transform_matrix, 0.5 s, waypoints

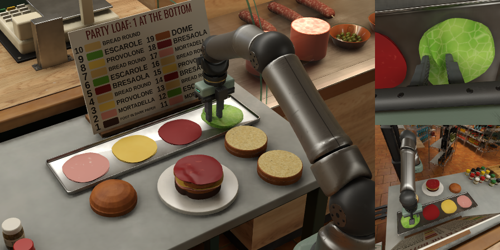R -60 -655 20, 0 0 -100, -100 0 0, 27. Camera 820 605 1070, -43 -69 -58, -84 53 -1
matrix: -0.005 -1.000 -0.002 -0.060 -1.000 0.005 -0.005 -0.655 0.005 0.002 -1.000 0.020; gripper: 0.027

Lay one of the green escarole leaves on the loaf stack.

matrix: -0.005 -1.000 -0.001 -0.060 -1.000 0.005 -0.004 -0.655 0.004 0.001 -1.000 0.020; gripper: 0.012
